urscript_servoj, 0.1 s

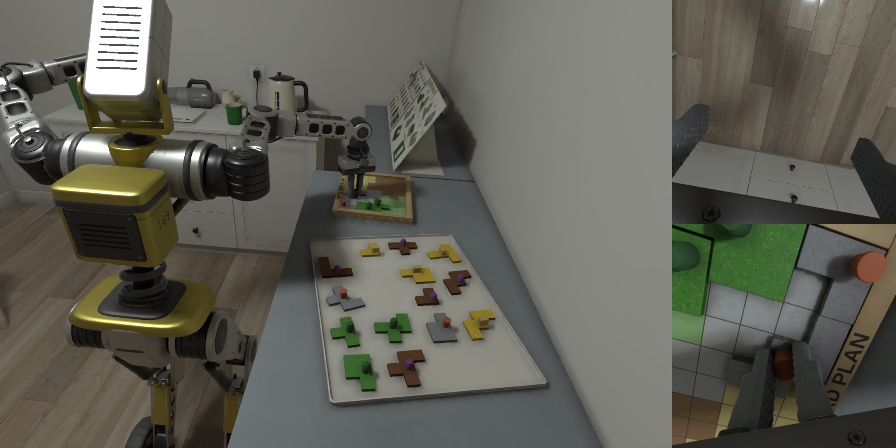R joints 92 -12 98 84 87 83 81, 456 -444 39, 0 0 -100, -47 88 0, 15. L joints 116 48 -102 91 -73 97 -138, 469 254 195, 0 0 -100, 0 100 0, 110. Torso joints 368. Base. Camera -693 -462 644, 84 5 -54, 9 -99 4
servoj([1.6095, -0.2096, 1.7033, 1.4582, 1.5169, 1.4542, 1.4113]) # right
rq_move(220) # right
servoj([2.0190, 0.8370, -1.7774, 1.5817, -1.2726, 1.6976, -2.4082]) # left
rq_move(0) # left
set_torso([0.368])
set_base([0.000, 0.000, 0.0000])

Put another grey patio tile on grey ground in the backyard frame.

rq_move(185) # right
set_base([0.000, 0.000, -0.0002])
